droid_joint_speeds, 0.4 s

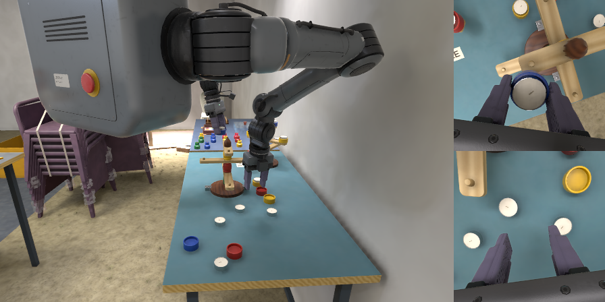R joints 94 34 -126 114 -50 -13 -66, 407 -148 924, 9 11 -99, 77 -64 0, 50. L joints 105 24 -121 84 -52 21 -110, 572 107 1051, 3 -25 -97, -99 -10 -1, 46. Torso joints 517. Base. Camera -364 -499 1336, 81 49 -33, 52 -85 1

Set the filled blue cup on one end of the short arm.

[0.00, 0.00, 0.00, 0.00, 0.00, 0.00, 0.00, 0.47, -0.02, -0.03, 0.01, -0.03, 0.00, 0.00, 0.01, 0.67, 0.000, 0.000, 0.000, 0.000]
